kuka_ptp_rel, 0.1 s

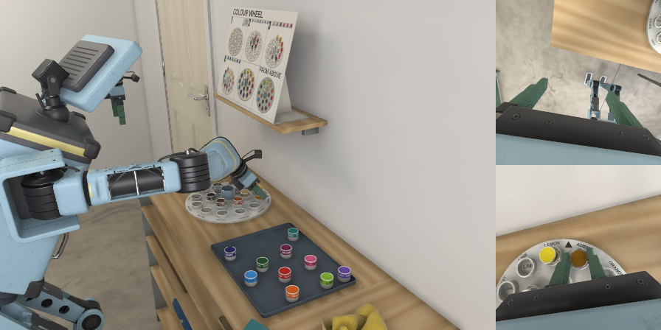R joints 122 14 -106 72 -119 60 71, 714 -72 37, 59 -1 -81, -1 -100 0, 31. L joints 155 74 -89 124 -61 112 -124, 348 346 264, 0 0 -100, 0 -100 0, 110. Torso joints 363. Base. Camera 100 -1290 717, 39 83 -39, 90 -44 -4

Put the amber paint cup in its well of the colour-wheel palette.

R: GRIP(41.8)
